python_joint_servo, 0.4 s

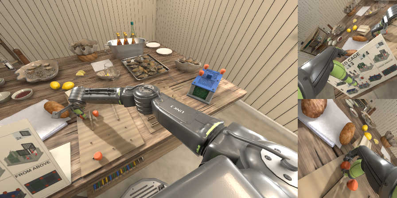R joints 79 -10 -91 48 60 -51 33, 594 164 39, 2 -2 -100, 83 55 1, 27, tips 15 22 125, 24 63 126, 6 65 126, -10 41 66, -22 40 59. L joints 112 92 -71 118 -87 94 -154, 354 414 323, 1 -1 -100, -100 0 -1, 96, tips 15 12 123, 21 -106 124, 4 -106 125, -13 -107 122, -28 -104 102. Torso joints 333. Base. Camera 95 -31 544, 64 -30 -71, -42 -91 0
right.servo_j([1.376, -0.174, -1.587, 0.844, 1.048, -0.888, 0.582])
right.gripper.move(0.027)
right.move_thumb(0.015, 0.022, 0.125)
right.move_index(0.024, 0.063, 0.126)
right.move_middle(0.006, 0.065, 0.126)
right.move_ring(-0.010, 0.041, 0.066)
right.move_little(-0.022, 0.040, 0.059)
left.servo_j([1.963, 1.612, -1.233, 2.063, -1.521, 1.632, -2.686])
left.gripper.move(0.096)
left.move_thumb(0.015, 0.012, 0.123)
left.move_index(0.021, -0.106, 0.124)
left.move_middle(0.004, -0.106, 0.125)
left.move_ring(-0.013, -0.107, 0.122)
left.move_little(-0.028, -0.104, 0.102)
torso.move(0.333)
base.move(0.000, 0.000, 0.000)

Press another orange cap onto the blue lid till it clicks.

right.servo_j([1.396, -0.164, -1.573, 0.868, 1.054, -0.913, 0.585])
right.gripper.move(0.009)
right.move_thumb(0.019, 0.059, 0.111)
right.move_index(0.021, 0.046, 0.119)
right.move_middle(0.005, 0.050, 0.118)
right.move_ring(-0.010, 0.041, 0.062)
right.move_little(-0.021, 0.041, 0.056)
